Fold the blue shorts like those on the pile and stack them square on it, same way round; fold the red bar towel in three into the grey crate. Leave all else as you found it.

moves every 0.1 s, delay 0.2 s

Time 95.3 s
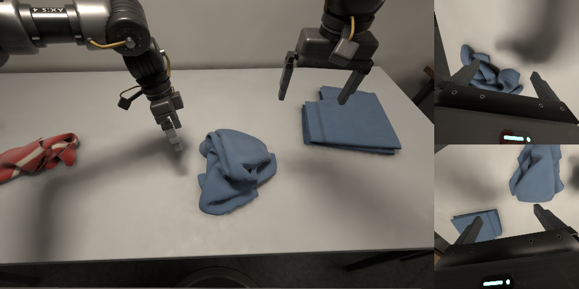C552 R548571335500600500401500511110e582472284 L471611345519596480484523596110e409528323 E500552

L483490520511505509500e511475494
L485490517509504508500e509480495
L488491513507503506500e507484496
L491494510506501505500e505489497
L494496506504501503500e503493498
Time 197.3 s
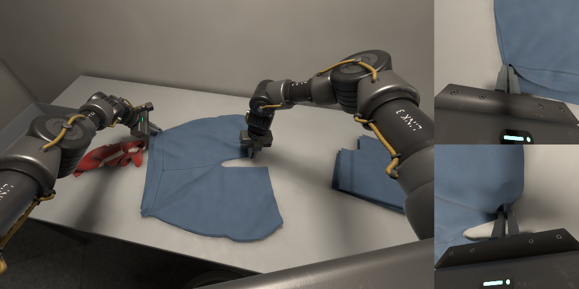C552 R534672369499600500600501505007e574565340 L438666396544584530511528405002e420583312 E490552

hold
R501503500
hold
hold
R501502499
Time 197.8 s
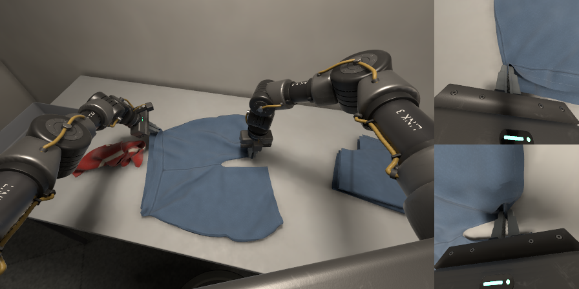C552 R534672369499600500600501505007e574565340 L438666396544584530511528405002e420583312 E490552

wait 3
R501503500
hold
R501502499
hold
hold
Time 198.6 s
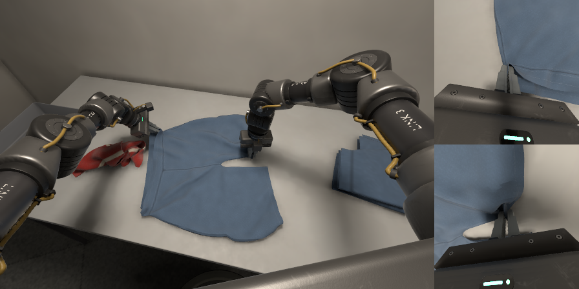C552 R534672369499600500600501505007e574565340 L438666396544584530511528405002e420583312 E490552

hold
hold
hold
hold
R501503500
hold
hold
R501502500
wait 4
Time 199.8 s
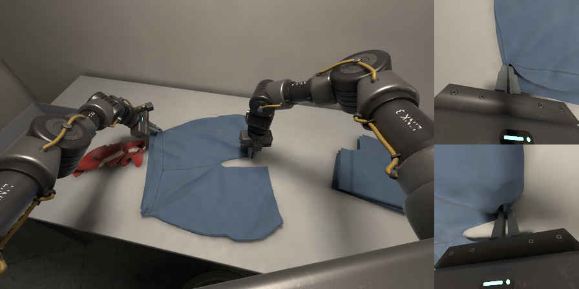C552 R534672369499600500600501505006e574565340 L438666396544584530511528405002e420583312 E490552

hold
R501503499
hold
R501502499
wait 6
R501503500
hold
R501502499
hold
hold
hold
hold
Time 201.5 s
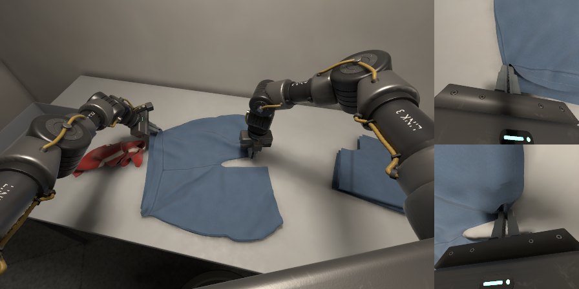C552 R534672369499600500600501505006e574565340 L438666396544584530511528405002e420583311 E490552

hold
R502500499
R502497499500500500500
R503493498500500501500
R504488497500500503500
R505489495500500504500
R506493495501500505500
